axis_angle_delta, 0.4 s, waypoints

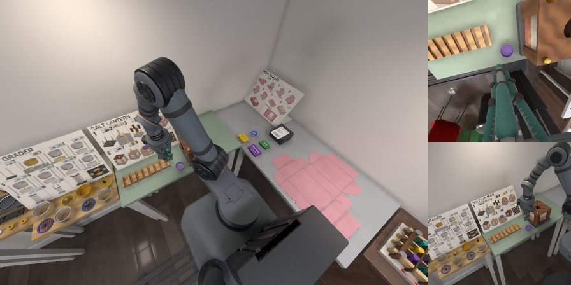R 465 141 164, 1 1 -100, 48 -88 -1, 14. Base. Camera 3 131 839, 50 -31 -81, -52 -85 0

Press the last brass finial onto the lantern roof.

position: -0.1 -14.1 3.9; rotation: -0.91 0.41 0.03 0.4; gripper: 0.8
